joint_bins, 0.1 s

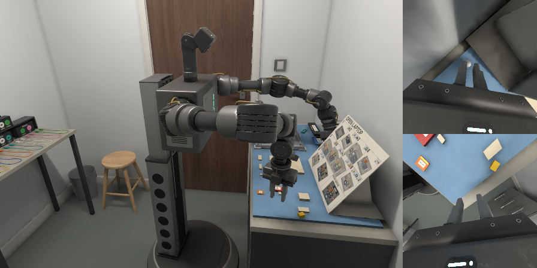R joints 108 37 -117 121 -69 4 103, 454 -259 904, 0 0 -100, 93 -36 0, 31. L joints 89 23 -108 47 -52 19 74, 741 257 854, 27 -29 -92, -74 -67 0, 15. Torso joints 699. Base. Camera 415 -1077 1509, -27 88 -40, 96 27 -4

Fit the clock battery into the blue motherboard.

128 129 128 128 128 128 127 72 123 133 133 135 137 121 130 69 128 128 128 128
